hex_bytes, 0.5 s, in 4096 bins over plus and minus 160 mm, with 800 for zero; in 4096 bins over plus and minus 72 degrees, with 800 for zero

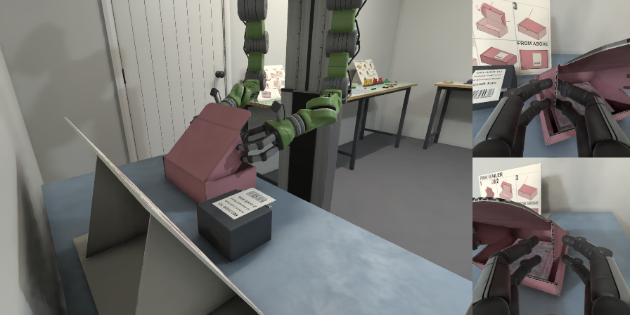R -119 234 852, -51 33 -80, -82 11 57, 35, tips 18 -26 147, 18 25 147, -18 25 147, -18 -25 147. L 10 242 663, -89 33 -31, -36 -11 93, 0, tips 18 8 145, 18 -5 144, -18 -6 144, -18 7 145. Base. Camera 1169, -1 36 93, 100 2 0

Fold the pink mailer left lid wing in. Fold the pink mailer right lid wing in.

882A4671A8B87768546008007378028008C18028008C080280073E8028018027FC800800800FFA800800800800800800800800800800800800800800800
